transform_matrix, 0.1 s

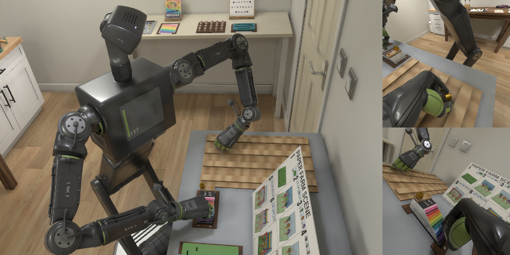R 330 32 42, -2 40 -92, 41 84 36, 0, tips 21 44 80, 17 48 125, 6 44 74, -10 40 66, -22 38 60. L 106 368 23, -49 13 -86, 4 99 13, 11, tips 15 -28 124, 15 -65 125, 6 -43 75, -10 -40 66, -22 -39 59. Base. Camera 914 -488 1069, -59 51 -63, 69 72 -7
right matrix: -0.911 0.412 -0.017 0.330 0.371 0.838 0.400 0.032 0.179 0.358 -0.916 0.042; gripper: 0.000; thumb: 0.021 0.044 0.080; index: 0.017 0.048 0.125; middle: 0.006 0.044 0.074; ring: -0.010 0.040 0.066; little: -0.022 0.038 0.060
left matrix: -0.871 0.039 -0.489 0.106 -0.029 0.991 0.132 0.368 0.490 0.129 -0.862 0.023; gripper: 0.011; thumb: 0.015 -0.028 0.124; index: 0.015 -0.065 0.125; middle: 0.006 -0.043 0.075; ring: -0.010 -0.040 0.066; little: -0.022 -0.039 0.059
base: 0.000 0.000 0.000

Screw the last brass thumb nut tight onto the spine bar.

right matrix: -0.911 0.412 -0.018 0.330 0.371 0.838 0.400 0.032 0.180 0.358 -0.916 0.042; ring: -0.010 0.040 0.067
left matrix: -0.871 0.040 -0.489 0.105 -0.029 0.991 0.132 0.368 0.490 0.129 -0.862 0.023; gripper: 0.005; thumb: 0.015 -0.033 0.124; index: 0.015 -0.060 0.125; little: -0.021 -0.039 0.059
